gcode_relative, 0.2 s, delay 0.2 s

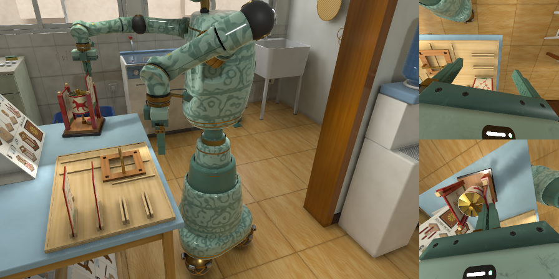R 612 -243 299, 0 -1 -100, -100 -2 0, 3. L 239 485 290, 1 -1 -100, -1 100 -1, 110. Base. Camera 205 1265 717, -13 -87 -48, -99 14 2

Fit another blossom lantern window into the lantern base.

T1 G91 G1 X0.0 Y-0.8 Z-25.4 A0.4 B0.0 C0.5 S0.0
